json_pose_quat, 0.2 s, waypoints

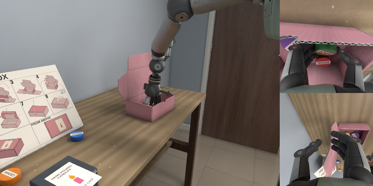R 630 -161 265, 40 3 -91, -89 24 -39, 25, tips 0 -22 145, 23 21 146, 0 21 146, -23 21 146. L 581 58 26, 11 4 -99, 20 98 6, 46, tips 0 31 145, 23 -28 146, 0 -32 147, -23 -28 146. Base. Camera 243 956 423, 38 -87 -30, -91 -41 2
{"right": {"position": [0.630, -0.161, 0.265], "rotation": [0.173, -0.604, 0.770, -0.115], "gripper": 0.025, "thumb": [0.000, -0.022, 0.145], "index": [0.023, 0.021, 0.146], "middle": [0.000, 0.021, 0.146], "ring": [-0.023, 0.021, 0.146]}, "left": {"position": [0.581, 0.058, 0.026], "rotation": [0.053, 0.100, 0.993, 0.026], "gripper": 0.046, "thumb": [0.000, 0.031, 0.145], "index": [0.023, -0.028, 0.146], "middle": [0.000, -0.032, 0.147], "ring": [-0.023, -0.028, 0.146]}, "base": [0.000, 0.000, 0.000]}

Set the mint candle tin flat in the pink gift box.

{"right": {"position": [0.630, -0.162, 0.264], "rotation": [0.169, -0.603, 0.771, -0.115], "gripper": 0.026, "thumb": [0.000, -0.023, 0.145], "middle": [0.000, 0.021, 0.147], "ring": [-0.023, 0.021, 0.147]}, "left": {"rotation": [0.055, 0.100, 0.993, 0.026], "gripper": 0.047, "thumb": [0.000, 0.032, 0.145], "index": [0.023, -0.029, 0.146], "middle": [0.000, -0.033, 0.147]}}
